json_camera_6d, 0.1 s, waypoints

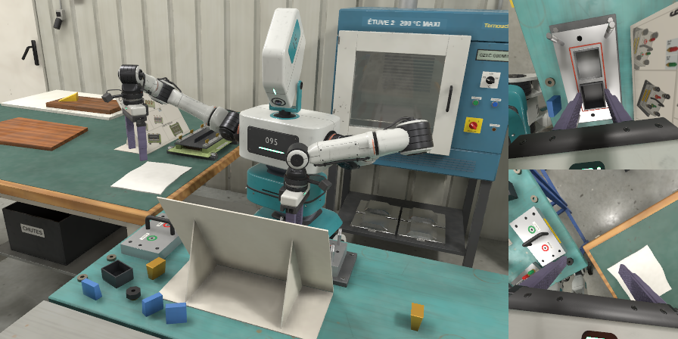R -398 -64 1506, -1 93 37, -49 -33 81, 128. L 113 204 1280, -2 93 37, -38 34 -86, 54. Base. Camera 1622, 1 -93 -37
{"right": {"position": [-0.398, -0.064, 1.506], "rotation": [-0.869, 0.173, -0.464, -0.495, -0.325, 0.806], "gripper": 0.128}, "left": {"position": [0.113, 0.204, 1.280], "rotation": [0.926, 0.155, -0.345, -0.378, 0.341, -0.861], "gripper": 0.054}, "base": [0.000, 0.000, 0.000]}

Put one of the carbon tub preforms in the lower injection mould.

{"right": {"position": [-0.398, -0.064, 1.505], "rotation": [-0.863, 0.174, -0.474, -0.504, -0.324, 0.801], "gripper": 0.128}, "left": {"position": [0.113, 0.204, 1.280], "rotation": [0.926, 0.155, -0.345, -0.378, 0.341, -0.861], "gripper": 0.064}, "base": [0.000, 0.000, 0.000]}
